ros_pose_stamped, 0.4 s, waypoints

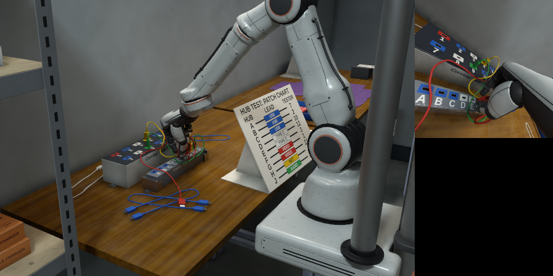R 646 -144 955, 3 -25 -97, 93 -36 12, 7, tips 22 47 176, 22 88 179, 9 62 105, -14 57 93, -30 56 84. Base. Camera -224 1035 1560, 50 -79 -36, -84 -54 1
pose: {position: {x: 0.6460, y: -0.1444, z: 0.9547}, orientation: {x: 0.822, y: 0.555, z: -0.057, w: 0.113}}
gripper: {position: 0.0067}
thumb: {thumb_x: 0.0224, thumb_y: 0.0471, thumb_z: 0.1764}
index: {index_x: 0.0219, index_y: 0.0885, index_z: 0.1786}
middle: {middle_x: 0.0090, middle_y: 0.0616, middle_z: 0.1052}
ring: {ring_x: -0.0138, ring_y: 0.0567, ring_z: 0.0935}
little: {little_x: -0.0300, little_y: 0.0558, little_z: 0.0844}
base: {forward: 0.0000, left: 0.0000, turn_left: 0.000}

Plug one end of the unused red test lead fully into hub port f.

pose: {position: {x: 0.6457, y: -0.1459, z: 0.9646}, orientation: {x: 0.822, y: 0.554, z: -0.058, w: 0.115}}
gripper: {position: 0.0123}
thumb: {thumb_x: 0.0252, thumb_y: 0.0413, thumb_z: 0.1778}
index: {index_x: 0.0209, index_y: 0.0875, index_z: 0.1786}
middle: {middle_x: 0.0089, middle_y: 0.0614, middle_z: 0.1050}
ring: {ring_x: -0.0140, ring_y: 0.0568, ring_z: 0.0932}
little: {little_x: -0.0304, little_y: 0.0557, little_z: 0.0847}
